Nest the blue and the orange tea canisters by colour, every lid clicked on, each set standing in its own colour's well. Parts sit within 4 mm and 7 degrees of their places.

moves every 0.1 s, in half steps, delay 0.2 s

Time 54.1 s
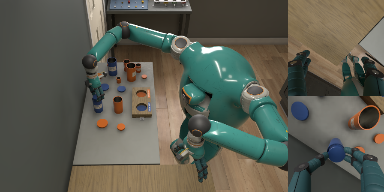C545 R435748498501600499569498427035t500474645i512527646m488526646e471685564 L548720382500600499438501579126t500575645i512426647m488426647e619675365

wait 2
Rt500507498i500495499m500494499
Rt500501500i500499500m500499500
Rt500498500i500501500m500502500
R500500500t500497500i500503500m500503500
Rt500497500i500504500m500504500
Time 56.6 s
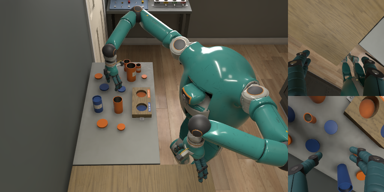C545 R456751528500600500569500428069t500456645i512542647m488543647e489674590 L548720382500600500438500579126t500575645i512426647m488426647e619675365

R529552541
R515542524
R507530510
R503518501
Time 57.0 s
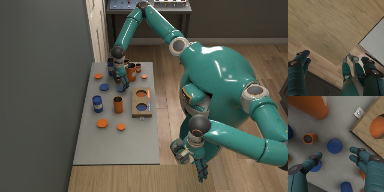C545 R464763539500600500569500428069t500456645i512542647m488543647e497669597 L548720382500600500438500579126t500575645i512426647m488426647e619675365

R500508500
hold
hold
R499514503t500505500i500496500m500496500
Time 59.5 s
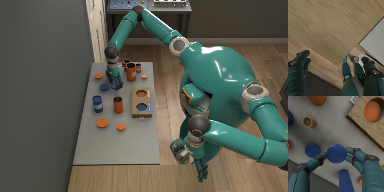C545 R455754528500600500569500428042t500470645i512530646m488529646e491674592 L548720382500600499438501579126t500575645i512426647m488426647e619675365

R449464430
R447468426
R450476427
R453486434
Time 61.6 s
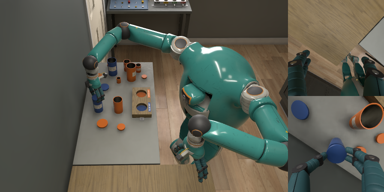C545 R435749498500600500569500427042t500470645i512530646m488529646e471685564 L548720382500600499438501579126t500575645i512426647m488426647e619676365

R500524500e499508498
R501528502
R498528501
hold
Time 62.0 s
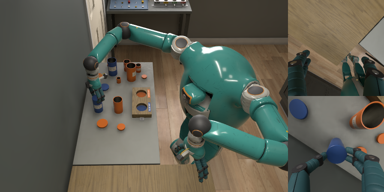C545 R435750498499600499569500427042t500471644i512530646m488529646e471685564 L549720382500600500438500579126t500575645i512426647m488426647e619676365

hold
hold
R501512502
R501492502
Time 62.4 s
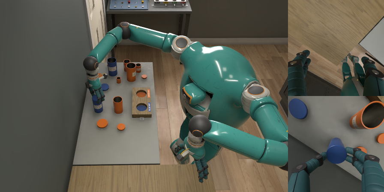C545 R435750498499600499569500428042t500471644i512530646m488529646e471685564 L549720382500600500438500579126t500575645i512426647m488426647e619675365

R498460501
R497422499
R502396499
R503394501
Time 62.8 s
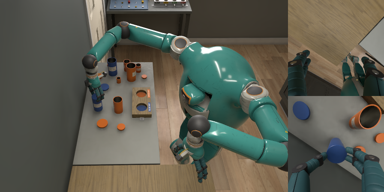C545 R435742498500600500569500428042t500471644i512531646m488530646e472682564 L548720382500600499438501579126t500575645i512426647m488426647e619675365

R500404500
R497418499e502468487
R499440498
R500456500
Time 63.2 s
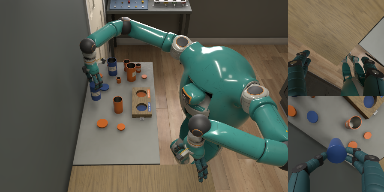C545 R435723498499600499569500428042t500471644i512531646m488530646e472677563 L548720382500600499438501579126t500575645i512426647m488426647e619675365

R500478500
hold
hold
hold
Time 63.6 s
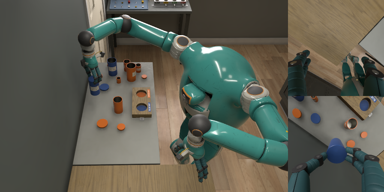C545 R435715498499600500569500428042t500471644i512531646m488530646e473673561 L548720382500600499438501579126t500575645i512426647m488426647e619675365

hold
hold
R500502500
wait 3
B500500496
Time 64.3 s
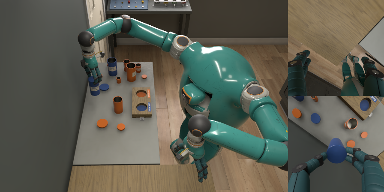C545 R435715498499600500569500428042t500471644i512531646m488530646e473674561 L548720382500600499438501579126t500575645i512426647m488426647e619675365

B501500486
B502500471
B503501456
B503501444
B504500436
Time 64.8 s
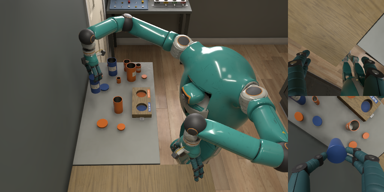C545 R435715505499600500566500425042t500471644i512531646m488530646e475674566 L543720383500600499442500581126t500575645i512426647m488426647e613675364

B504500430
B504501430
B504501433
B504500440
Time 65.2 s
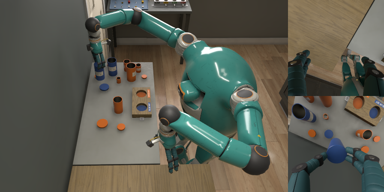C545 R438715533499600500550500414042t500471644i512531646m488530646e489673585 L521720393500600499458501591126t500575645i512426647m488426647e586675361

B503500449
B502500462
B502500476
hold
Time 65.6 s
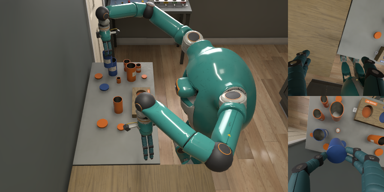C545 R446715560499600500533500406042t500471644i512531646m488530646e506674602 L502720407500600499476501597126t500575645i512426647m488426647e560675363

hold
hold
hold
hold
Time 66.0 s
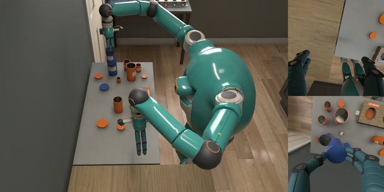C545 R448715566499600500529500404042t500471644i512531646m488530646e510674605 L498720411500600499480501598126t500575645i512426647m488426647e554675365

hold
hold
R499490507t500532487i500473491m500473491
R496482518t500526491i500477493m500478493
R492484536500498500500t500523493i500480495m500481495
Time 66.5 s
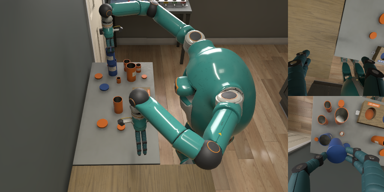C545 R448715566499600500529500404042t500471644i512531646m488530646e510674605 L498720411500600499480501598126t500575645i512426647m488426647e554675365

R486494551t500520494i500482495m500483495
R487510552500498500500t500519495i500484496m500484496
R489520542500498500500t500518495i500485496m500486496
R494520526500498500500t500517496i500486497m500487497
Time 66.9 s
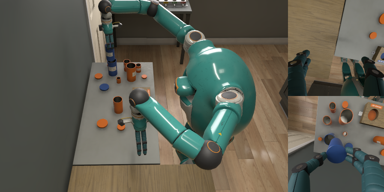C545 R447713573499600500530500405043t500470645i512531646m488530646e511673606 L498720411500600499480501598126t500575645i512426647m488426647e554675365

R498516513t500516496
R498512505i500487497m500488497
R499506503t500516496
R500502500t500515496i500488497
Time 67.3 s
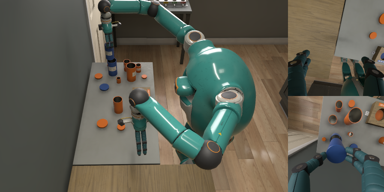C545 R445717579500600500532500405043t500469645i512531646m488530646e512675608 L498720411500600499480501598126t500575645i512426647m488426647e554675365

hold
hold
Rm500489497
hold
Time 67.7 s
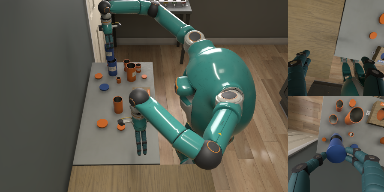C545 R445718580500600500532500405044t500469645i512531646m488530646e513675608 L498720411500600499480501598126t500575645i512426647m488426647e554675365

R500498500
R500496500m500489498
hold
hold
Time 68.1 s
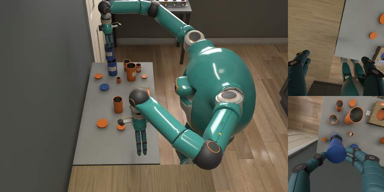C545 R445718580500600500531500405044t500469645i512531646m488530646e513675608 L498720411500600499480501598126t500575645i512426647m488426647e554675365

hold
R504506500499500498500
R510514502
R511516503499500498500
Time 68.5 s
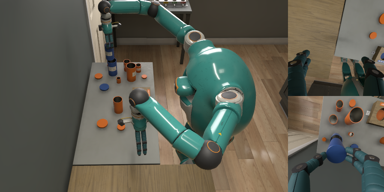C545 R445718580500600500532500405044t500469645i512531646m488530646e513675608 L498720411500600499480501598126t500575645i512426647m488426647e554675365

R507514501
R504514500
R500514500
R500516500
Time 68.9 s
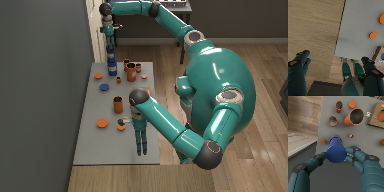C545 R447721580501600499532499405044t500469645i512531646m488530646e514676609 L498720411500600499480501598126t500575645i512426647m488426647e554675365

R502522499
R502534499
R500546500
R500556500
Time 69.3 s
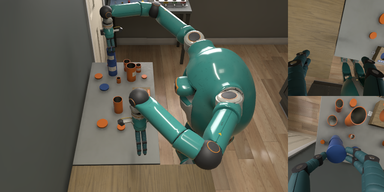C545 R447726580501600499532499405044t500469645i512531646m488530646e514677610 L498720411500600499480501598126t500575645i512426647m488426647e554675365

R500558500e499512503
R500552500e498508501
R500538500500500500500
R502524499
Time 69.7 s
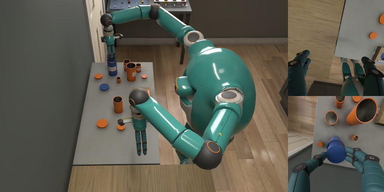C545 R447738580501600499532499405044t500469645i512531646m488530646e514681611 L498720411500600499480501598126t500575645i512426647m488426647e554675365

R500514500
R500508500
R500506500
hold
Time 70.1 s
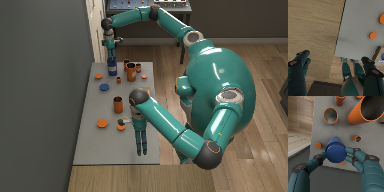C545 R447743580501600499532499405044t500469645i512531646m488530646e514682611 L498720411500600499480501598126t500575645i512426647m488426647e554675365

hold
hold
Rt500508499i500494499m500494499
Rt500499500i500499500m500499500
Rt500498500i500501500m500502500
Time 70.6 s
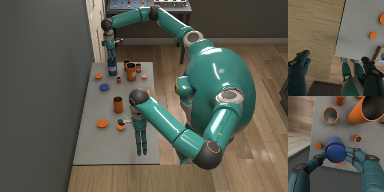C545 R447744580501600499532499405044t500469645i512531646m488530646e514682611 L498720411500600499480501598126t500575645i512426647m488426647e554675365

Rt500498500i500503500m500503500
Rt500497500i500504500m500504500
Rt500496500i500505500m500506500
Rt500496500
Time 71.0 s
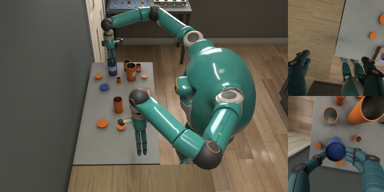C545 R447744580501600499532499405048t500467645i512532647m488532647e514682611 L498720411500600499480501598126t500575645i512426647m488426647e554675365

Rm500503500
hold
Rt500499500
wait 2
R500482496t500492500i500508500m500508500
R497464486t500490500i500510500m500510500
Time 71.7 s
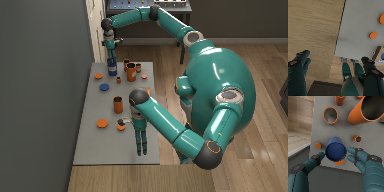C545 R447744580501600499532499405057t500462645i512536647m488536647e514682611 L498720411500600499480501598126t500575645i512426647m488426647e554675365

R490456460
R480460433
R474480414
R473508403
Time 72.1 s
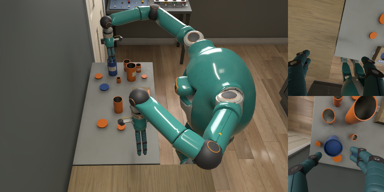C545 R446738576501600499532499405073t500454646i512544647m488544647e512681609 L498720411500600499480501598126t500575645i512426647m488426647e554675365

R474538405501498502500
R478558417e458524448
R483578434e467530456
R485588451
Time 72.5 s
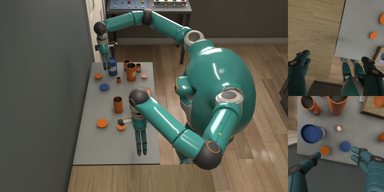C545 R440739556501600500532499405076t500453645i512546647m488546647e502684598 L498720411500600499480501598126t500575645i512426647m488426647e554675365

R493588470
R497574486
R499554494
R499534498
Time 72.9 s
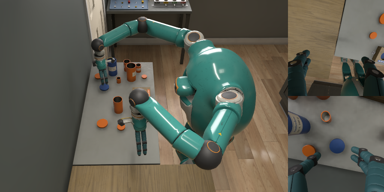C545 R437757544501600500532500405076t500453645i512546647m488546647e496692590 L498720411500600499480501598126t500575645i512426647m488426647e554675365

R500516500
R500508500
R500502500
hold
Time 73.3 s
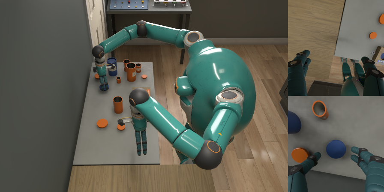C545 R437765544501600500532500405076t500453645i512546647m488546647e496696589 L498720411500600499480501598126t500575645i512426647m488426647e554675365

hold
R503514501t500504500i500496500m500496500
R503528501t500505500i500495500m500495500
R503530501t500505500i500495500m500495500
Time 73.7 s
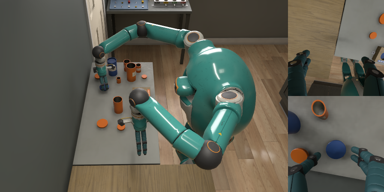C545 R437766544500600500532500405076t500453645i512546647m488546647e496697589 L498720411500600499480501598126t500575645i512426647m488426647e554675365

R501520502t500505500i500495500m500495500
R502510499t500505500i500495500m500495500
Rt500505500i500495500m500495500
Rt500505500i500495500m500495500
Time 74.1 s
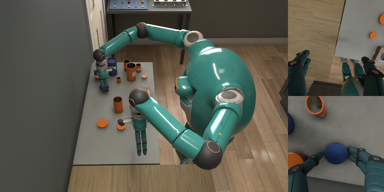C545 R437771544500600500532500405065t500458645i512540647m488540647e496699589 L498720411500600499480501598126t500575645i512426647m488426647e554675365

Rt500505500i500495500m500495500
Rt500505500i500495500m500495500
Rt500501500i500499500m500499500
Rt500514497i500490498m500490498
Rt500528491i500479495m500479495
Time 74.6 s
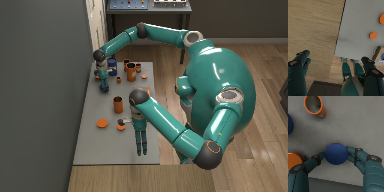C545 R438771544500600500532500405054t500464646i512535647m488535647e496699589 L498720411500600499480501598126t500575645i512426647m488426647e554675365

R498498501t500537486i500471492m500471492
R498482501
R501462502t500536486i500470491m500470491
R502438508e503464510
R505424518
R509416534
